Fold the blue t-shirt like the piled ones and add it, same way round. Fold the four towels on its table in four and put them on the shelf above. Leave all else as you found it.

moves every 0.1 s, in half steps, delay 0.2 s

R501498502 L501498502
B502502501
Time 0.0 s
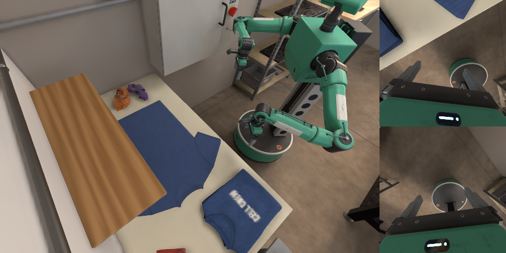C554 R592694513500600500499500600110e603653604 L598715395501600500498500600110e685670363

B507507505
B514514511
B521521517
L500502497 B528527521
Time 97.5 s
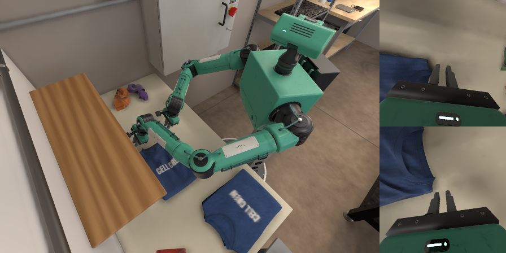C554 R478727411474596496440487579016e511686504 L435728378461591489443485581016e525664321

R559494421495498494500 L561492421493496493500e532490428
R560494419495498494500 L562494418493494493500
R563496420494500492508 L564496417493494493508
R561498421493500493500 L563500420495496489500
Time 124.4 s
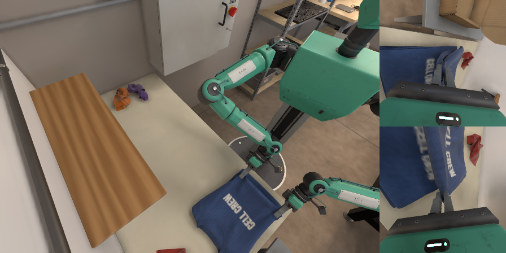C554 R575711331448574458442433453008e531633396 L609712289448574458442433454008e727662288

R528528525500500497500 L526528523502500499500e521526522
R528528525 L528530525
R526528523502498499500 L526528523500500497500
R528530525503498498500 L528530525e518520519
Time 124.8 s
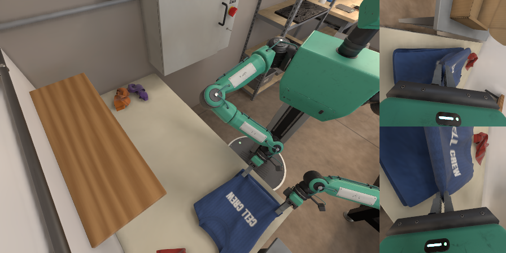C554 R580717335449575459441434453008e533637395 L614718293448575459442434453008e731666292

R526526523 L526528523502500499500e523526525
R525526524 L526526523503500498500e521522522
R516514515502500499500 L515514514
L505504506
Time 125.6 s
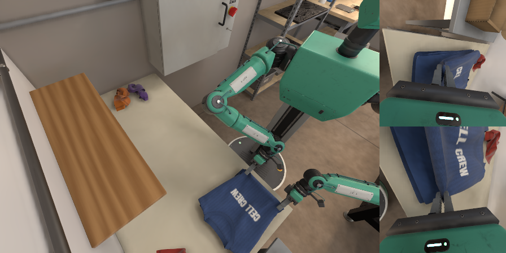C554 R587724340450577460440436452008e536645394 L621726298450577460440436452008e738672298

R501500504
hold
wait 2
R502504506 L502502506
R504508509 L505508511
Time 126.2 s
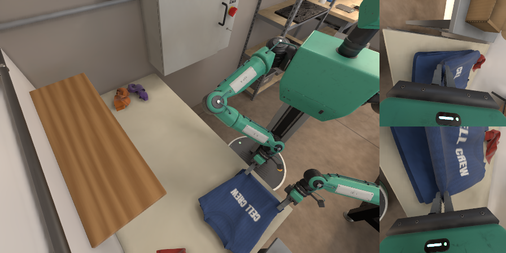C554 R587725341450577460440436452008e536645394 L621726298450577460440436452008e738672298

R507510510e505504496 L507510513
R508510511e506504495 L507510513e505516514
R508510511498500501500 L505510511e507522520
R505510511 L505510511e506520518
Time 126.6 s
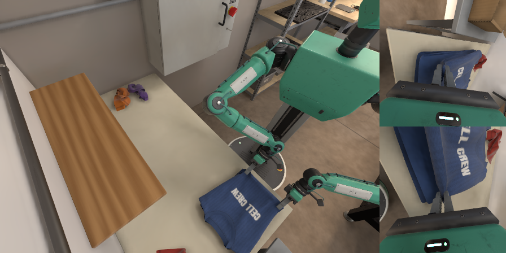C554 R588727342450577460440436452008e537646393 L622728300450577460440436452008e739673299

R503506508 L505504506498498501500
hold
hold
L500498503
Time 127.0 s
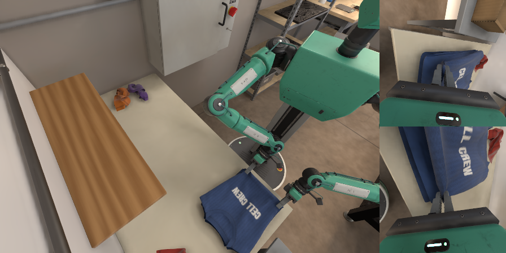C554 R589729343450576459441435452008e538648393 L623730301450576459441435452008e740676302

hold
hold
L500498503
L498498504
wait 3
R501498502500500500510 L500498503500500500510
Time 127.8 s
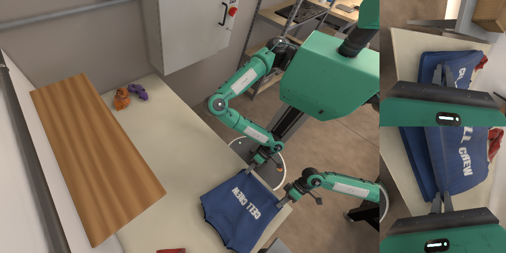C554 R589729343450576459441435452008e538648393 L623730302450576459441435452008e740676302

hold
hold
R500498503
hold
hold
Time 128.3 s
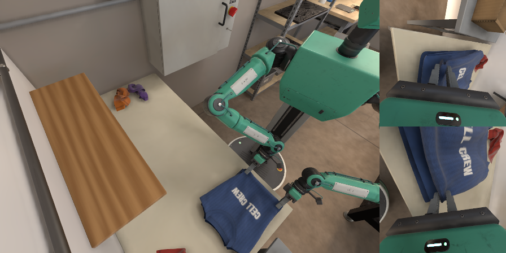C554 R589729343450576459441435452018e538648393 L623730302450576459441435452018e740676302

hold
hold
hold
hold
hold
L501498502
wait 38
R500498503500500500509 L500498503500500500509
hold
hold
hold
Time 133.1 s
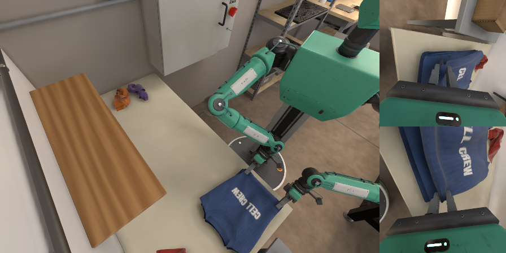C554 R589729343450576459441435452027e538648393 L623730302450576460441435452027e740676302

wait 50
R513498511504500495500 L514498512502500496500
R525498521506502491500 L527498520506502491500
R532496527507502490500 L532496524507502490500
R529496526507500490500 L530496525507500490500
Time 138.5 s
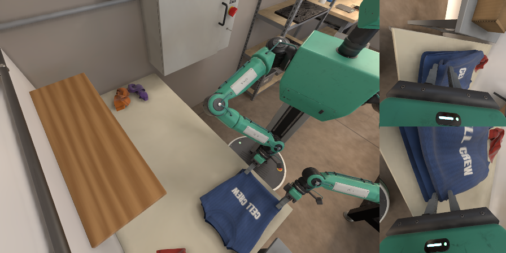C554 R591728344452578461439438451027e538649394 L624730303451578461439437451027e741675302

R526496523509500489500 L529496526509500489500
R526496523509500489500 L529494526509500486500e503486490
R526492523511500487500 L525492521509500486500
R526490523511502485500 L517490517511502485500
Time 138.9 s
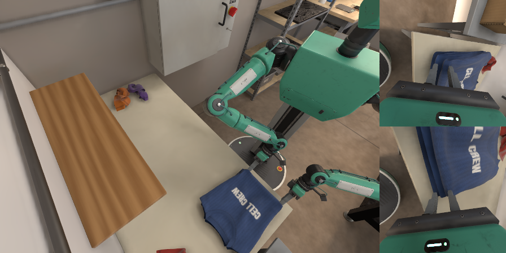C554 R596728349457583465435445448027e538650394 L630729307456583465435444448027e743674302

R525484524509508486500e495498504 L508484511509508486500
R522478524509512489500 L500476507508512487500
R517472520507512490500 L496472505507512490500
R514470519506512491500 L495470506507512490500
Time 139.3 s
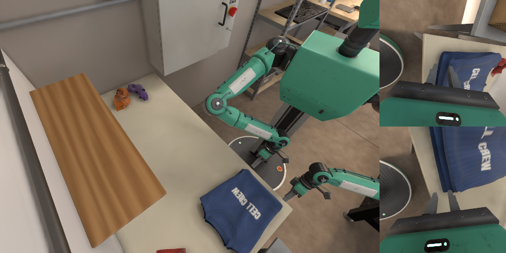C554 R602726353465590473428456446027e537650395 L634727311465590473428455446027e742671299

R510468517506512491500 L493468507506512491500
R508468514506510491500 L493466507506510491500
R505466514504510492500 L494466505504510492500
R504468512505508494500 L494468505504508492500e477484482
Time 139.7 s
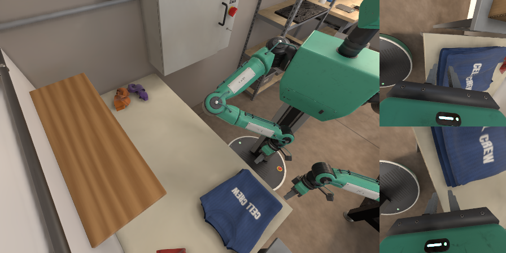C554 R605719357470594481420465451027e536649397 L633720311470593481420465452027e738668295

R503480508 L496480505
R500492503 L498492504
hold
hold
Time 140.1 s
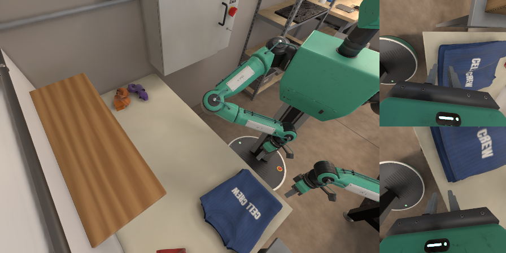C554 R606714359473595485417469454027e535648397 L632715312473595485416469454027e735666293

hold
R500500503 B504499493
B510496480
B518493465
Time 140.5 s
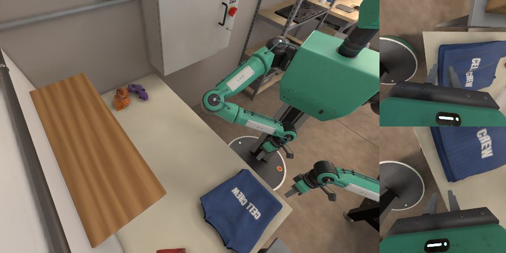C554 R606714359473595485417469454027e535648397 L632715312473595485416469454027e735666293

B524490452
L494498502 B529488441
B533486434
B536485428
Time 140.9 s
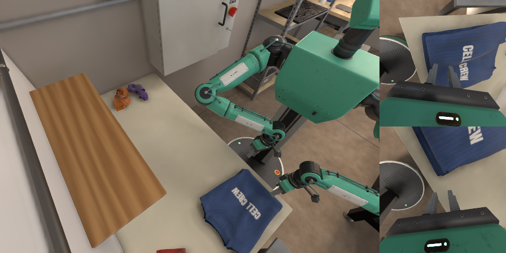C554 R587714364471595489411469466027e522648412 L606715313472595489411469467027e705666280

B536485427
B535485427
B533486432
B530487439
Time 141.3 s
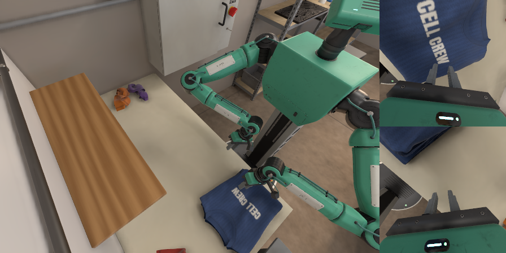C554 R560714376469595496406469486027e507648437 L568715323470595495406470486027e658666269

B525489449
B519492461
B512496476
hold
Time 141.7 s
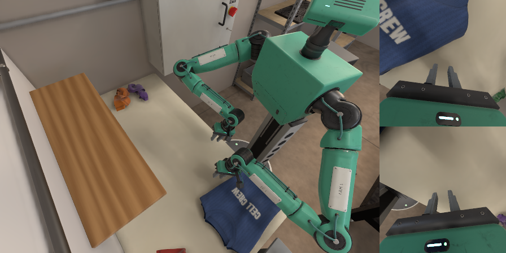C554 R544714387469595500405469500027e501648453 L544715334470595499405470500027e629666267

hold
hold
hold
hold
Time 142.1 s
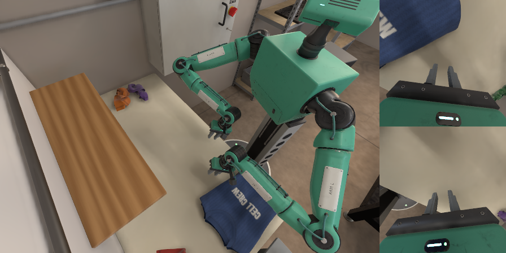C554 R542714389469595501405469502027e500648458 L541715336469595500405469503027e620666267

hold
hold
hold
L498496484492508496503
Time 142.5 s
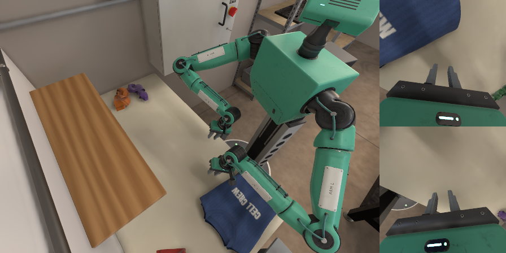C554 R542714389469595501405469502027e500648458 L540715336469595500405469503027e619666267

L490494465483516490507
L486492456479520488500
L484494455479520488510
L482494451481520487500
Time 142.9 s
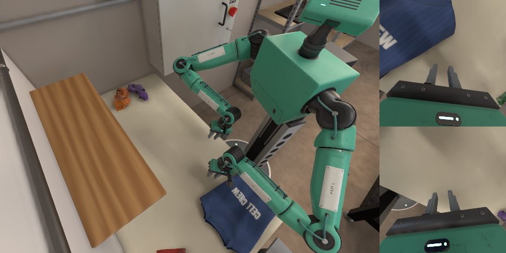C554 R542714389469595501405469502027e500648458 L538714330474596494404476515027e617663266

L480496448481520487513
L476496446480520490500
L475496444480520490504
L473496443479518488500
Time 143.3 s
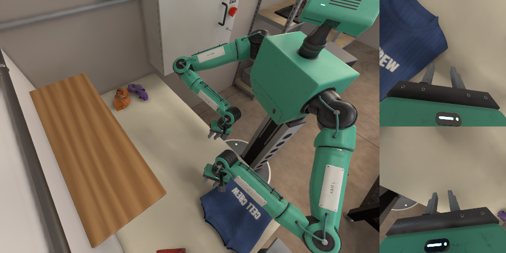C554 R542714389469595501405469502027e500648458 L534714318482597483406488532040e613658265

L471498439479520488500e476478498
L465498434484522495500e490472490
L462498426490524503500
L458500422492526506500
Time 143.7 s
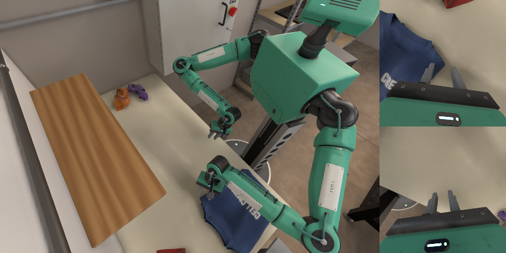C554 R542714389469595501405469502027e500648458 L527714304485595473412500547044e609653264

L457502423494526505500
L454504422494524505500
L452504424494522505500
L451502425494522505500
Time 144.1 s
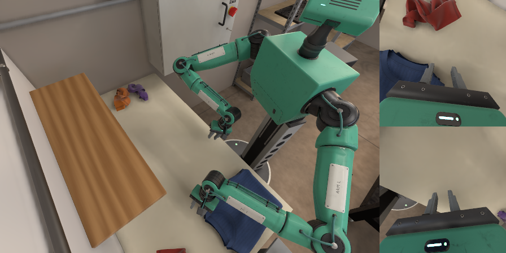C554 R542714389469595501405469502027e500648458 L518715287477593472422500563044e612650261

L455502431494520505500e493488497
L472500458
L491498487500504503500
L500496503
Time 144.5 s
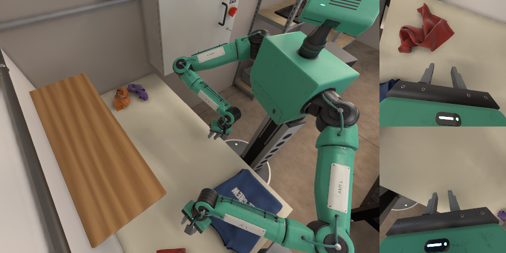C554 R542714389469595501405469502027e500648458 L509716273471592472431501572044e612648261

hold
hold
hold
L501498504
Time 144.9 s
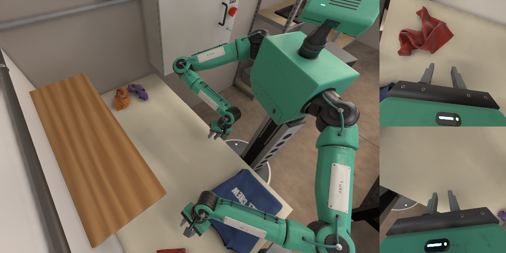C554 R542714389469595501405469502027e500648458 L509716273470591472431500573044e612647260

L499498506
hold
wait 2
L485510489500500497500
L468522476502502496503
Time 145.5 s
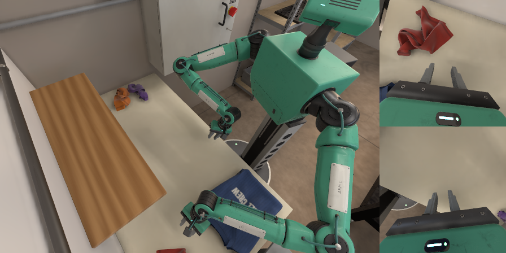C554 R542714389469595501405469502027e500648458 L508716273470591472431500573044e612648261

L460528472502504496500
L462528471502504496500
L462526471503504498500
L463526473503504498503
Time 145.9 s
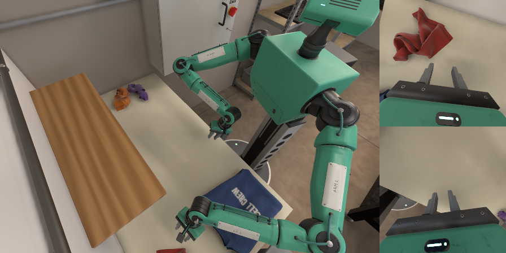C554 R542714389469595501405469502027e500648458 L502722268473593474433501574047e605650264

L463528473503504498500
L461530474502504496500
L461530474502504496500
L462530475
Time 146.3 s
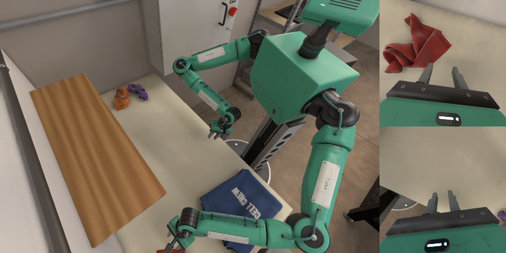C554 R542714389469595501405469502027e500648458 L494727262474594477434500576050e599652267

L464530474502504499500e444508538
L466528477502504499500
L479514485
hold
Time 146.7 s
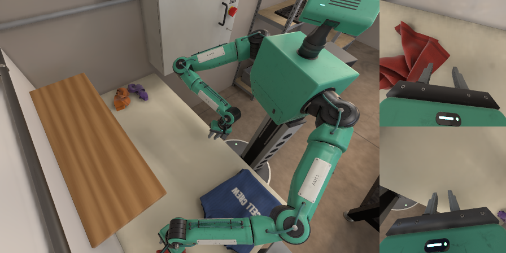C554 R542714389469595501405469502027e500648458 L485736255476595480437500578050e586655276

hold
hold
L502498503499500498500
hold
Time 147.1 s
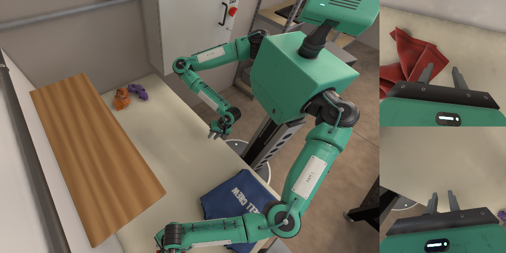C554 R542714389469595501405469502027e500648458 L483737254476595480437500578050e585655277

L498500501500502500500
L497508500502504499500
L496512498503504498500
L496514498502504496500
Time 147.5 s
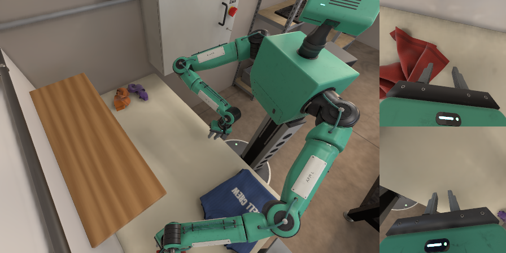C554 R542714389469595501405469502027e500648458 L483737254476595480438500578050e584655278

L495512496500506497497
L493512497502506499500
L498510497502504499500
hold
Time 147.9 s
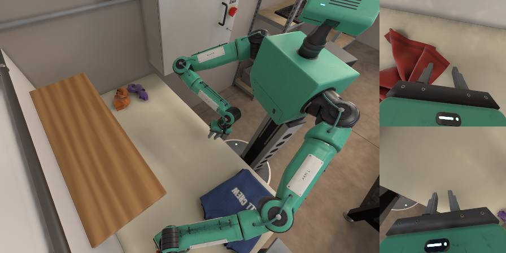C554 R542714389469595501405469502027e500648458 L481741252478596483441500581047e579657282

hold
hold
hold
hold
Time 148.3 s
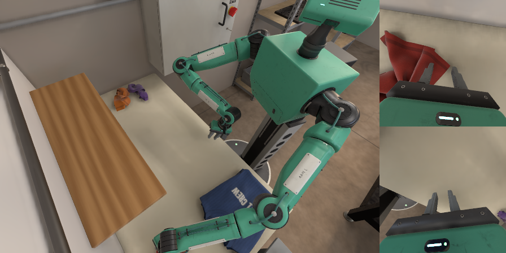C554 R542714389469595501405469502027e500648458 L481743252478596484442500581047e578657283

hold
hold
hold
L502494503
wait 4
L501500502
L501502502
L501502502
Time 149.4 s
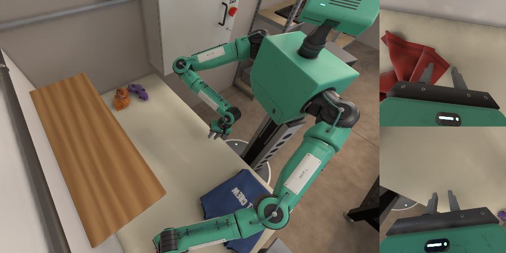C554 R542714389469595501405469502027e500648458 L481742252478596484442500581047e578657283

L501502502
L501502502
L502502503
L501502502
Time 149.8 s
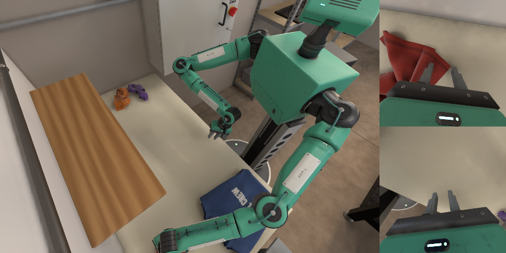C554 R542714389469595501405469502027e500648458 L481744251478596484442500581047e577658285

L501502502
L500500503
L501500502
L501502502
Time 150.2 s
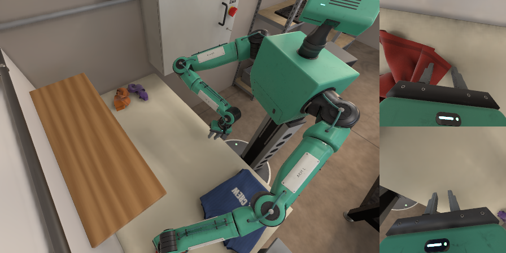C554 R542714389469595501405469502027e500648458 L481745251478596484442500582047e576658286

L501502502500500500495
L503502500
L504502502500500500497
L504502502500500500490
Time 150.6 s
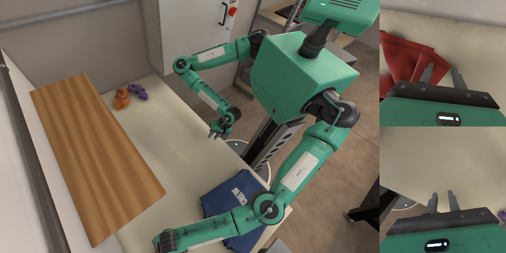C554 R542714389469595501405469502027e500648458 L480745251478596484442500581042e575658286

hold
L502502503500500500509
hold
hold
